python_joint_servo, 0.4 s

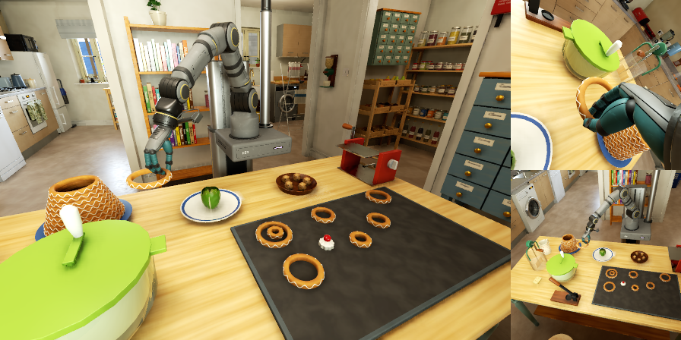R joints 47 25 0 100 -8 25 13, 403 -366 179, -6 9 -99, 58 -80 -11, 8, tips 14 29 104, 16 49 105, 3 49 105. Torso joints 581. Base. Camera 1023 -360 433, -84 36 -41, 39 92 -1
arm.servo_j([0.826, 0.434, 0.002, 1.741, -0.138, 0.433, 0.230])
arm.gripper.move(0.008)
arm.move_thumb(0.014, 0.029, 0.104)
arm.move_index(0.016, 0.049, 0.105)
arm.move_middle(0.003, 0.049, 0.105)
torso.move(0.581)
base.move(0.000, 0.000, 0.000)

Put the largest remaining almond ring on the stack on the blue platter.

arm.servo_j([0.949, 0.581, -0.082, 1.480, -0.091, 0.547, 0.239])
arm.gripper.move(0.000)
arm.move_thumb(0.014, 0.044, 0.099)
arm.move_index(0.017, 0.040, 0.102)
arm.move_middle(0.004, 0.044, 0.102)
